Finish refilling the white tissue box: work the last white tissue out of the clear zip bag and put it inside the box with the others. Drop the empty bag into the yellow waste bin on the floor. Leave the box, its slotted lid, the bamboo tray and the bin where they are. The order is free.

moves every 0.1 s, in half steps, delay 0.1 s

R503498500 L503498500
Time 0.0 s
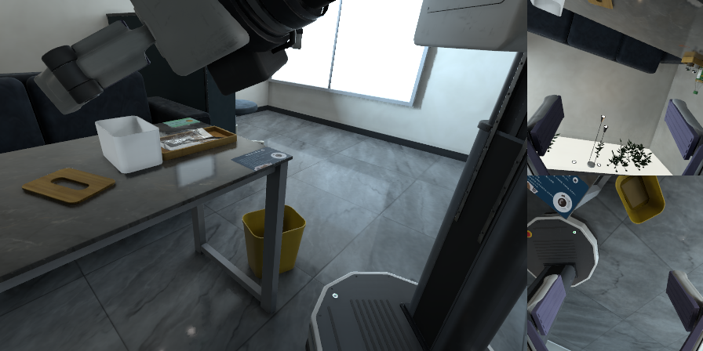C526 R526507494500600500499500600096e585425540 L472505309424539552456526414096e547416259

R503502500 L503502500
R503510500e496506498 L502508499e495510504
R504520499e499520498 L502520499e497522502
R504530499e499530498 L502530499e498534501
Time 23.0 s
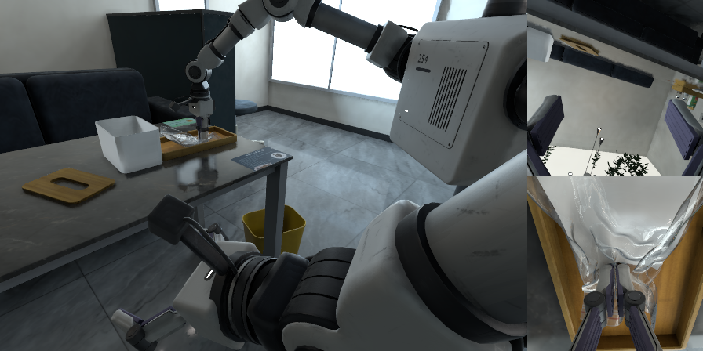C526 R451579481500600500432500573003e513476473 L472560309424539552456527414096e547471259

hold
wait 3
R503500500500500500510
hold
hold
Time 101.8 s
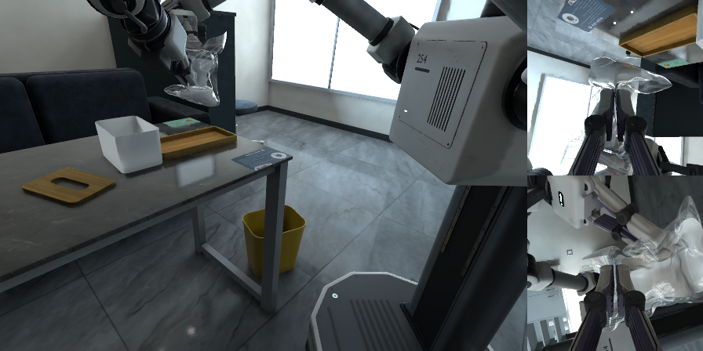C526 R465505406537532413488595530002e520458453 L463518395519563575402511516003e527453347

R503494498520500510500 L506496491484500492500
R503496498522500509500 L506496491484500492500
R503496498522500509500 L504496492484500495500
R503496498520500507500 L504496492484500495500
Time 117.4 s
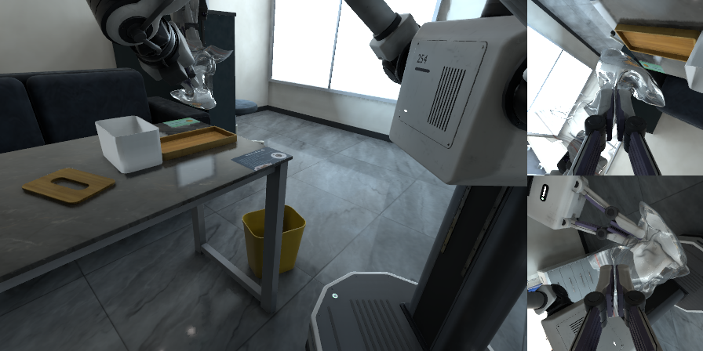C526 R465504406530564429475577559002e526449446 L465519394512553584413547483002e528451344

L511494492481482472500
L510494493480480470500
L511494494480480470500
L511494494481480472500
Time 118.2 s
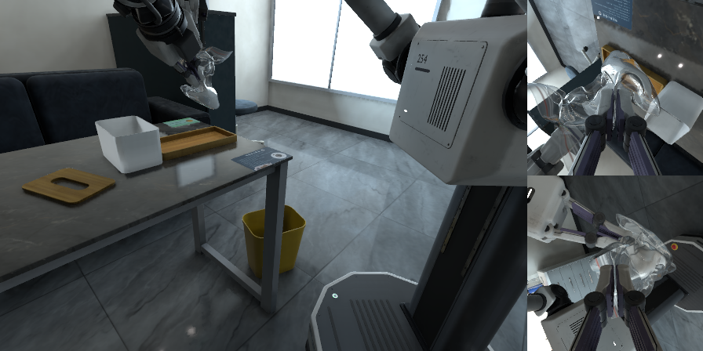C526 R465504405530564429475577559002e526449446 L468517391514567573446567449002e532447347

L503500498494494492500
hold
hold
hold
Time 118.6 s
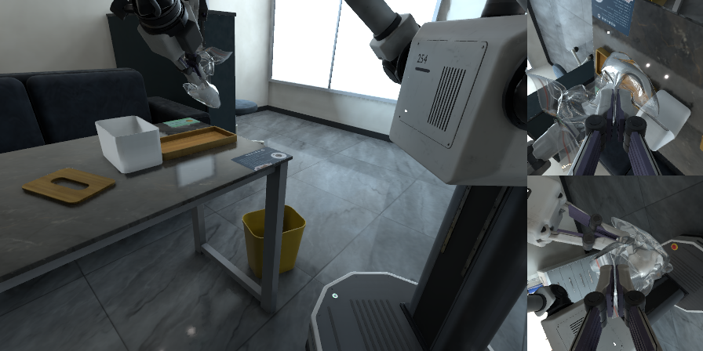C526 R465504405530564429475577559002e526449446 L468516391515569571452568444002e533447347

hold
L505504496
L505506494
L504508492
L503510490
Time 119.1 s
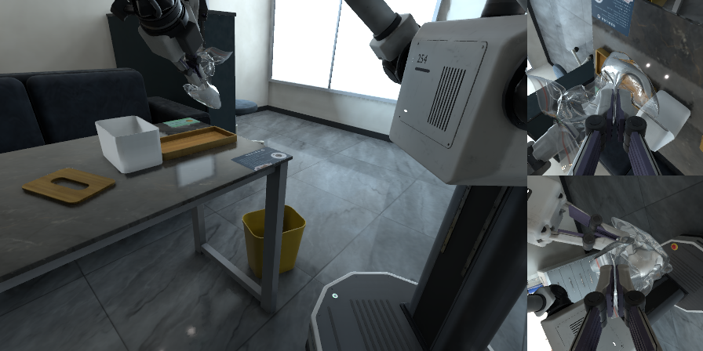C526 R466504405530564429475577559002e526449446 L468517391515569571452568445002e532447347

L504510492
hold
hold
hold
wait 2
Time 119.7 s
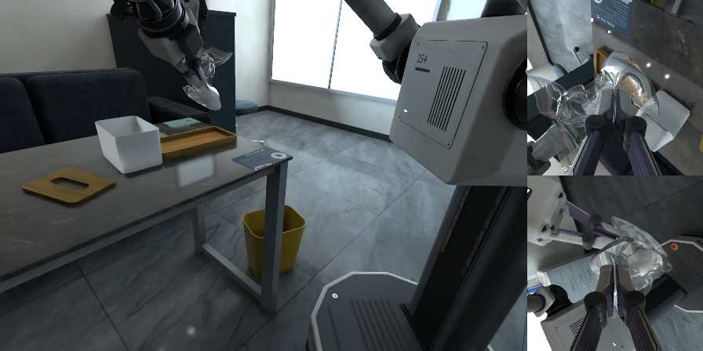C526 R466505405530564429475577559002e526449446 L468517390515568571452568445002e532447347

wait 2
L504508495
L504510492
L506512491
L506512491
hold
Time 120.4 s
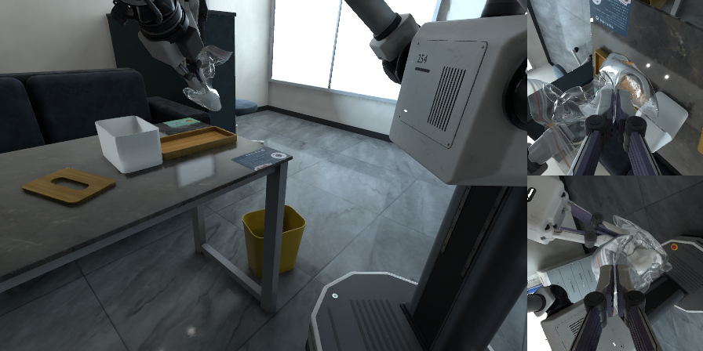C526 R465504405530564429475577559002e526449446 L469518389515568571452568445002e532447346

L502506496
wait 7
L504506495
L504510492
L504512492
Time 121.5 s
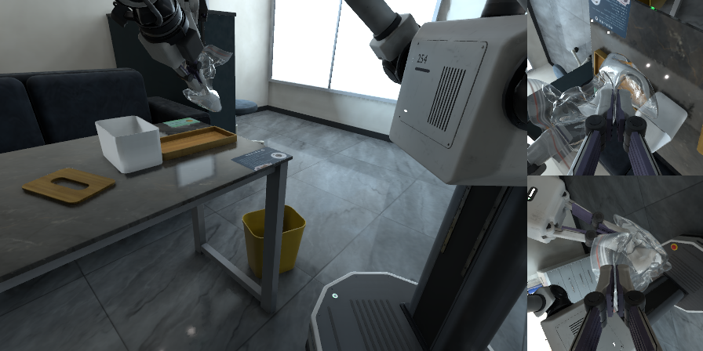C526 R465505405530564429475577559002e526449446 L469519389515568571452568445002e532447346

L504512492
L504510492
hold
hold
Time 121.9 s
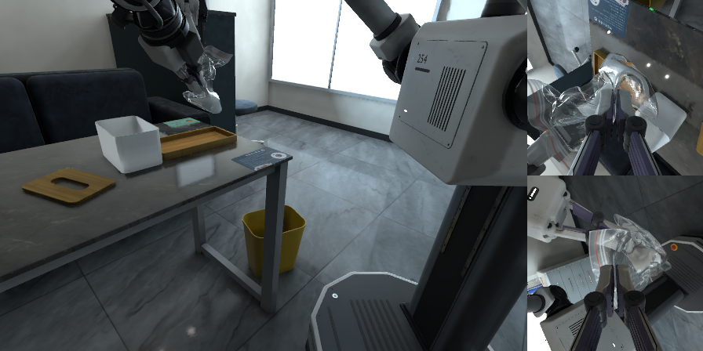C526 R465505405530564429475577559002e526449446 L469520388515568572452568445002e532447346

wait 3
L504508495
L504510492
L504512492
L504514492
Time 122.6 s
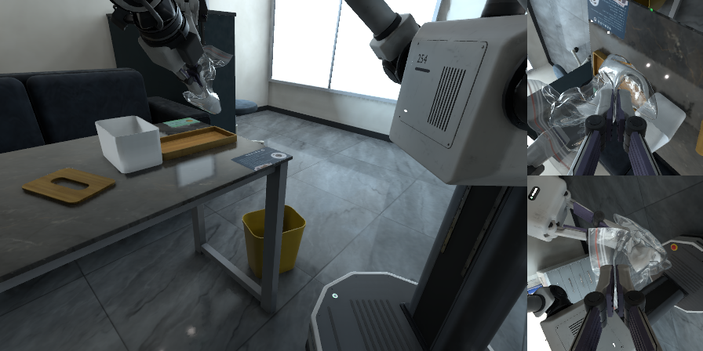C526 R465505405530564429475577559002e526449446 L469520388515568572452568445002e532447345

L504512492
hold
hold
hold
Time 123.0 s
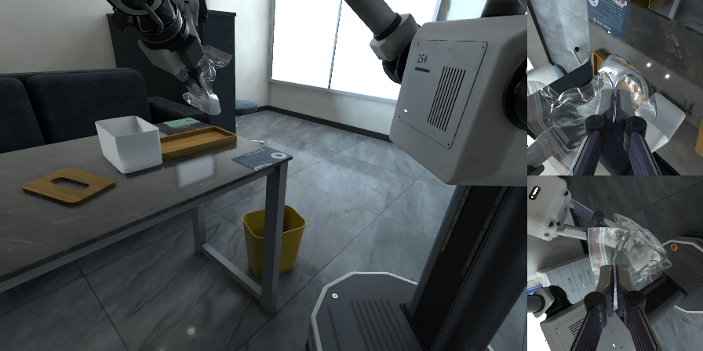C526 R465505405530564429475577559002e526449446 L469521388515568572451568445003e531447345

hold
L504512492
L504514492
L506516491
L504516489
hold
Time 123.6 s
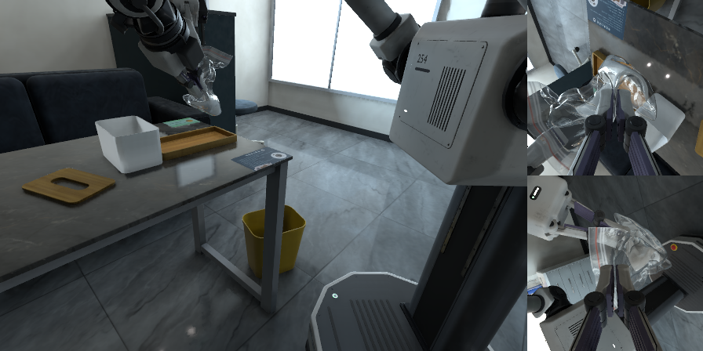C526 R466505404530564429475577559002e526449446 L469521387515568572451568446003e531447345

hold
hold
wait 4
L503504498
L504498502
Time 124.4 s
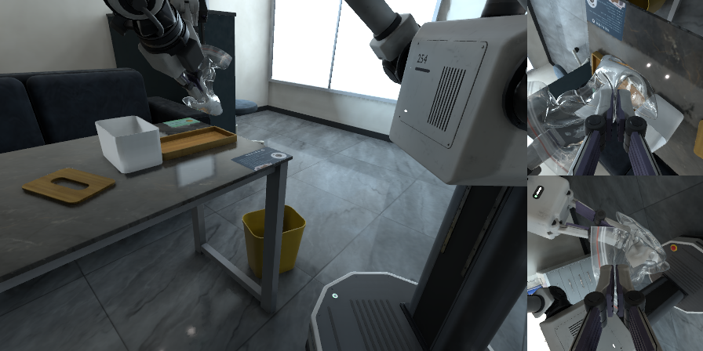C526 R465505405529564429475577559002e526449446 L469522387515568572452568446003e531447344

L502494503
L502492506
L501492504
L501492504500502503500
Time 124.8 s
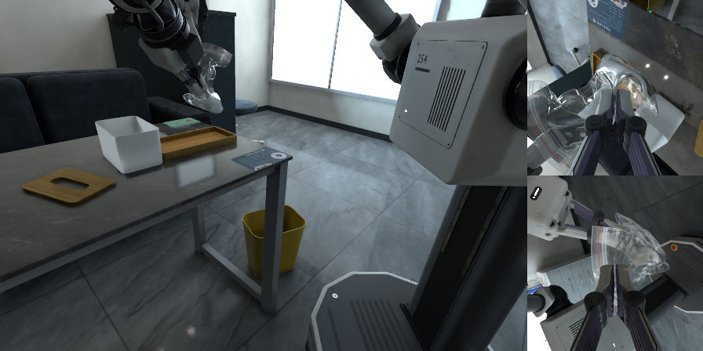C526 R465504405529564429475577559002e526449446 L469520388515569571452568445002e532447346

L500494503503510510500
L498498501504518519500
L500500500505524526500
L499500498506526528500
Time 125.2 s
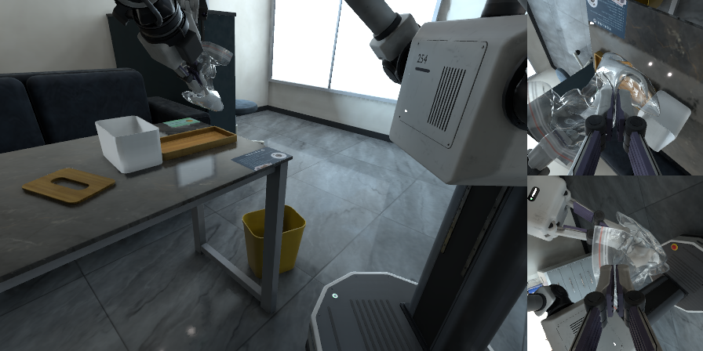C526 R465504406530564429475577559002e526449446 L469519389515569571445565448002e532447346

L499498498506526528500
L499498498506526528500
L500500500506526528500
L500500500506526528500
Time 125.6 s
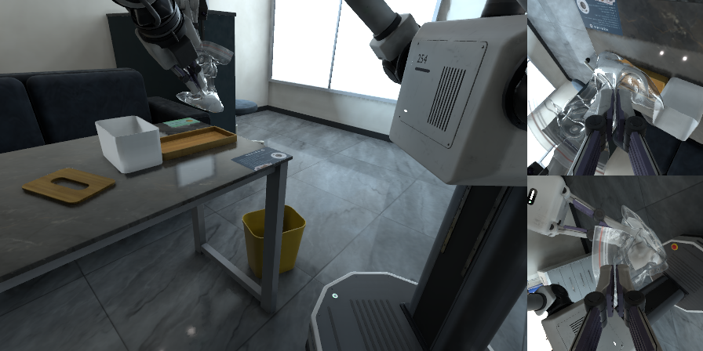C526 R465504406530564429475577559002e526449447 L468519388515569571423553465002e532447346

L500500500505526526500
L499498498505526526500
L499498498506526528500
L499498498506524525522
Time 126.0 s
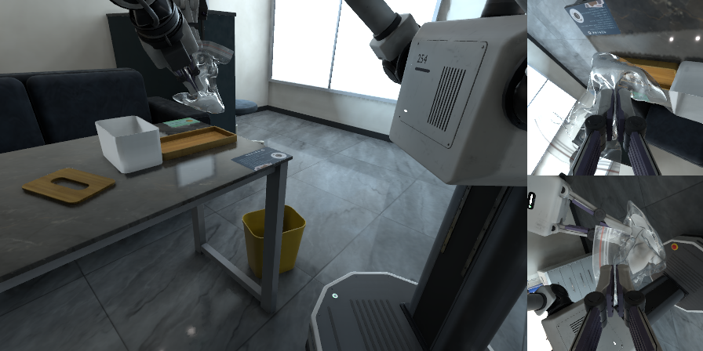C526 R465504406530564429475577559002e526449447 L467519389515569571411540479002e531448346

L502500499505516516500
hold
hold
L502496499500498500504
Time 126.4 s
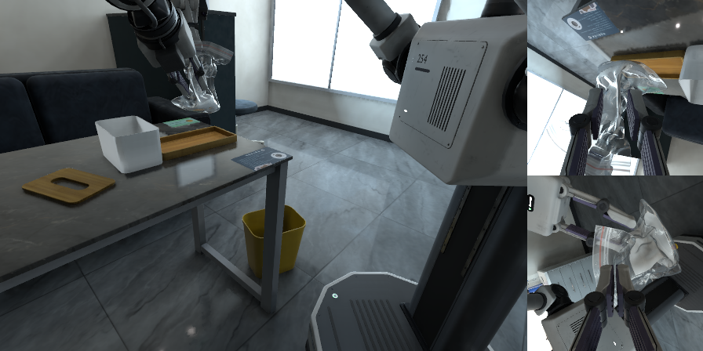C526 R465504406530564429475577559002e526449447 L467520388515569571405530491024e531448345

L499486488
L499476478501500502504
L501474474502498503500
L504476479505496506500
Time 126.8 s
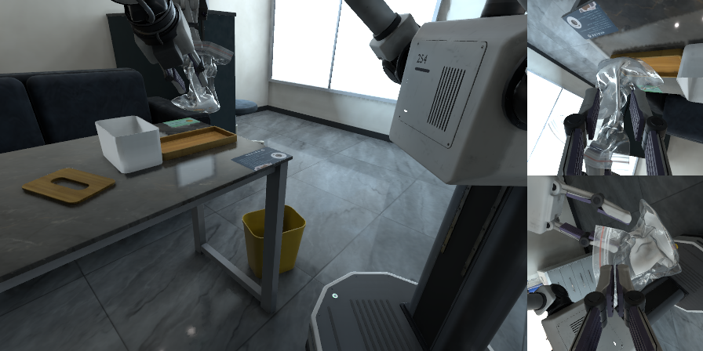C526 R465504406530564429475577559002e526449447 L466517386514568572405529491033e531447343

L512478489512490513500
L518478497518484521500
L522480499521480524500
L522478499522480526503
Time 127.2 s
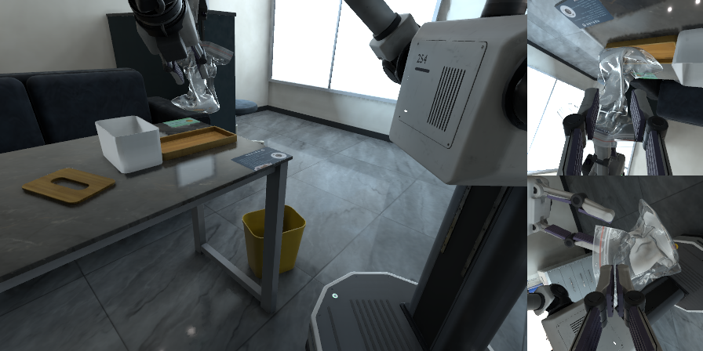C526 R465504406530564429475577559002e526449447 L468513384501562579403520485032e539439340

L522480499522480526500
L521480502524480525500
L521482502522480523500
L520482500520482523500
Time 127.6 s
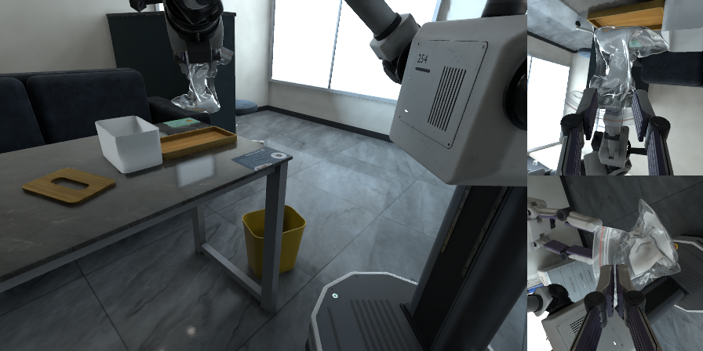C526 R465504406530564429475577559002e526449447 L472509384479547586404506473036e546433339

L514488499512488516500
hold
hold
hold
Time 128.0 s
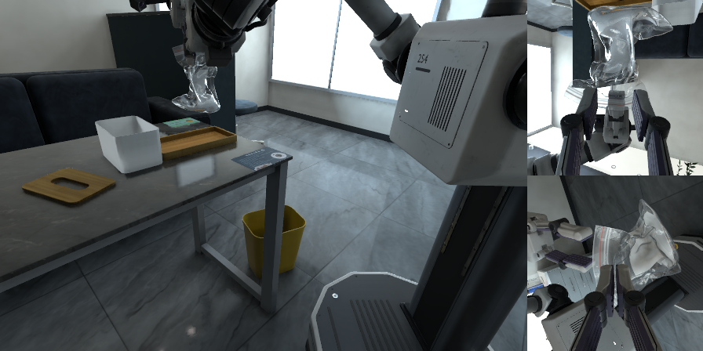C526 R465504406530564429475577559002e526449447 L474507384469538587406500466035e548432340

hold
hold
hold
hold
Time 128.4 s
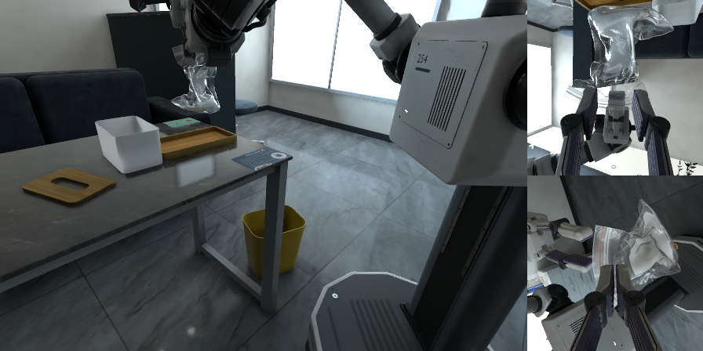C526 R465504406530564429475577559002e526449447 L474507384469538587406500467036e548432340

hold
hold
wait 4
R478516484500516500500 L488512467486502505500
R450534467500532500500 L474526432473502510500
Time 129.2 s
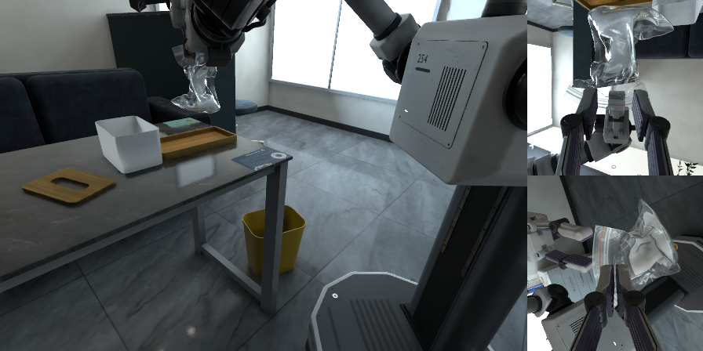C526 R465504405529564429476577559002e526449447 L474507384469539587406499467035e548432340

R435546457497540500500 L464532412465500514500
R433548455498542501500 L464532412464500515500
R437546460498542501500 L467532412461500515500
R438544461498542501500 L469532416461500515500
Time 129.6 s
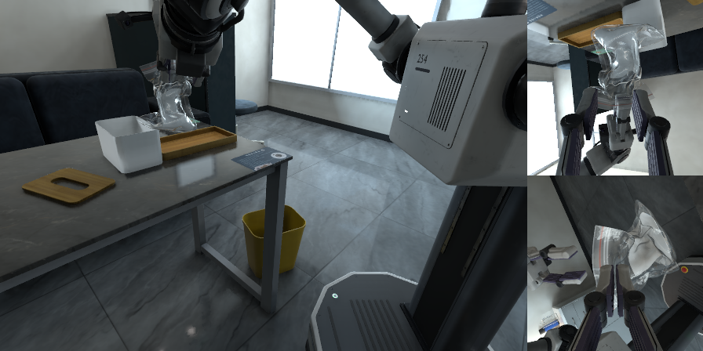C526 R452513397510563423492577563002e523454444 L467514367466555577406484470035e546432327

R435546461498544501500 L469530423461500515500
R434548459498544501500 L471528432462502513500
R434546462498544501500 L474528449465508514500
R437546463498542504500 L480528467468516514500
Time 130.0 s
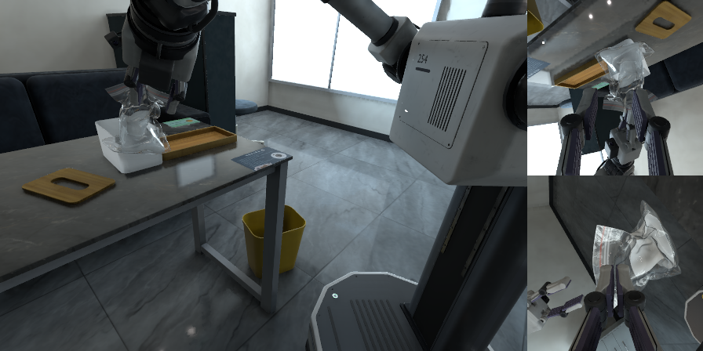C526 R437523388486563423512578561002e519461437 L460521351462570561408467480035e544434318

R438548464500542503500 L484534482470524513500
R442550466498542501500 L484536492471528512500
R454556472498530501500 L486538501474530512500
R470562480498516501500 L488536507476530511500
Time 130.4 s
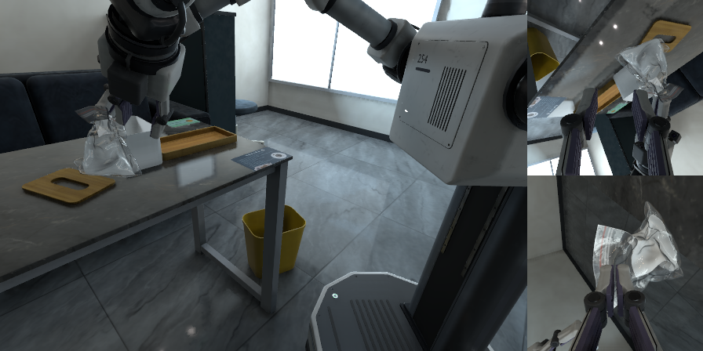C526 R427532382469562428526578557002e517467432 L457527348465577554409458501035e540437319

R486566491498508501500 L490536510476532511500
R498566501497506502500 L490534510476532511500
R515562516495510504500 L490534510474530512500
R528556531494514505500 L490534513474530512500
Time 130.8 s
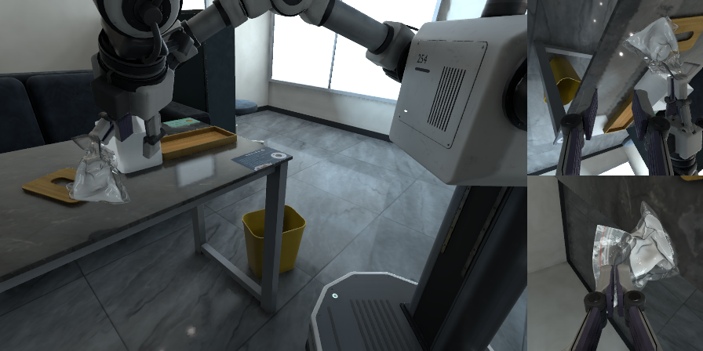C526 R424547381463560429528580553002e513476430 L454536350471584547417454531035e533443325

R537552539494516505500 L489532516476530511500
R540554540494514505500 L487532520477530510500
R537554539495514504500 L486528525483520508500
R535554536495514504500 L486526528491510504500
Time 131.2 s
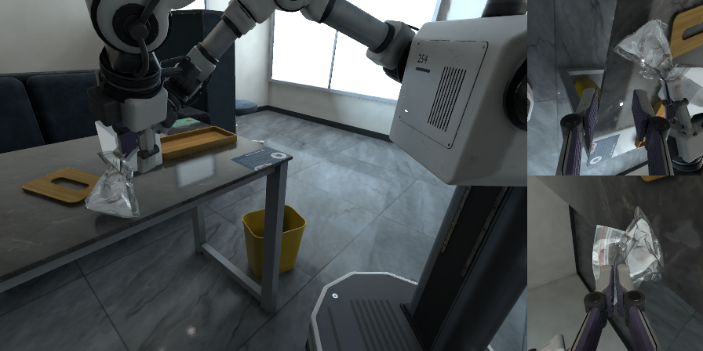C526 R430557388454556431530583547002e514473431 L451542353474588540427455552035e530446331

R532552533494514505500 L487522532
R529552528494512505500 L488520537
R525548526495512504500 L484518542
R522544523495510504500 L484520545
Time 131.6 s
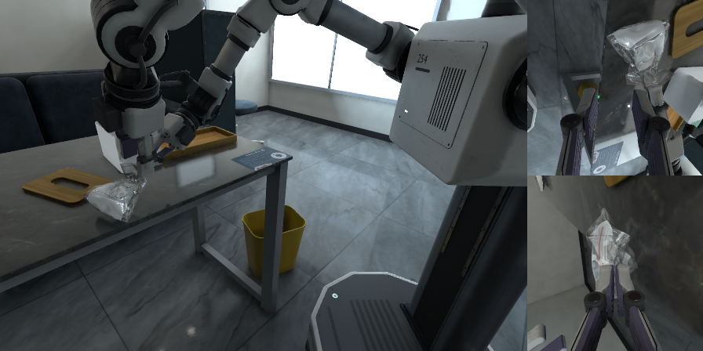C526 R436567394447552433532586541002e513475433 L448546360474589538429456555035e527450337

R519538518 L484520545
R516534515 L484520545
R515530514 L484520545
R514526512 L485520544
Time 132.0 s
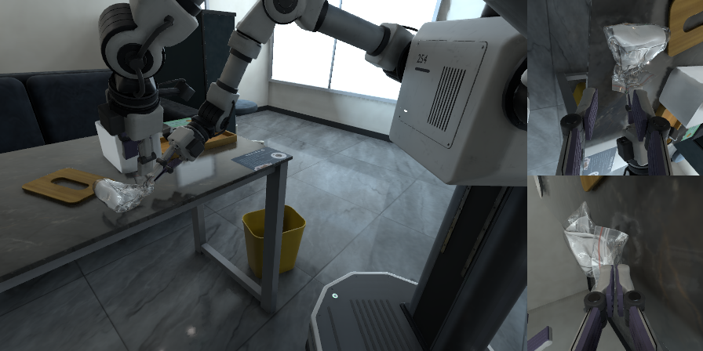C526 R439575398444550434532587538002e511479435 L444551369474589538429456555035e524456344

R510516507 L485520544
L484520545
L483520543
L484518542
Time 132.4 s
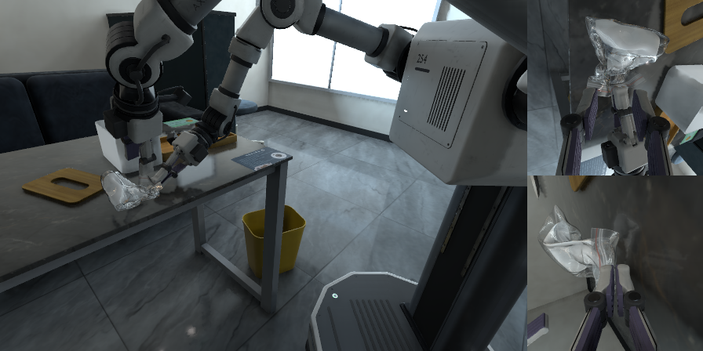C526 R440578399444550434532587538002e510482437 L440555378474589538429456555035e521462350

L492512526
hold
L503498500
hold
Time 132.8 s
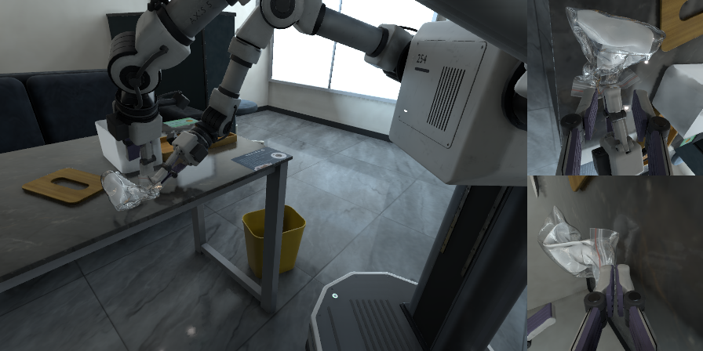C526 R440578399444550434532587538002e510482437 L438558382474589538429456555036e520467353

hold
L499500496505480494500
L495500494510458487500
L493500490512446483500
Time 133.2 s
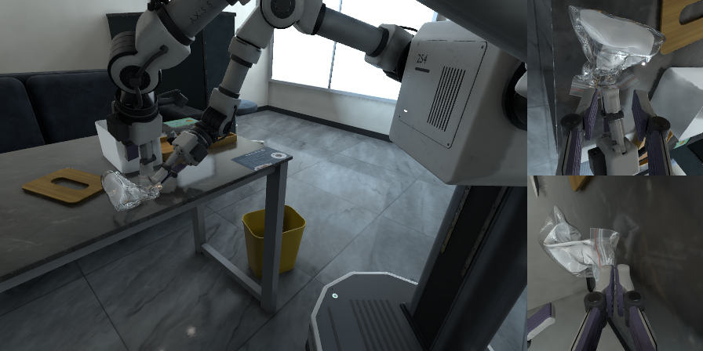C526 R440578399444550434532587538002e510482437 L438558382473589537423456547035e520467353

L494500492514446482503
L496500491514444482500
L496500491512446483500
L494500492512446483500
